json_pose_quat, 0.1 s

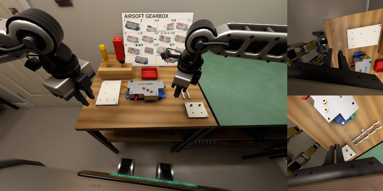R 388 -99 121, 0 0 -100, 92 -39 0, 8. L 300 220 152, 0 0 -100, 96 -27 0, 19. Base. Head 6 52. Camera 115 8 436, 61 6 -79, 11 -99 0
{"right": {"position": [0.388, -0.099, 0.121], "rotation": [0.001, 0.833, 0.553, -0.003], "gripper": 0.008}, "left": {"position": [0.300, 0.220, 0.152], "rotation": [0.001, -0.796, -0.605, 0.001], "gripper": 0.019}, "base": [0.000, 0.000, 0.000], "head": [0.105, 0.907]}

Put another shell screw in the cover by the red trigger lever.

{"right": {"position": [0.397, -0.037, 0.124], "rotation": [0.000, 0.833, 0.554, -0.001], "gripper": 0.000}, "left": {"rotation": [0.000, -0.796, -0.605, 0.001]}}
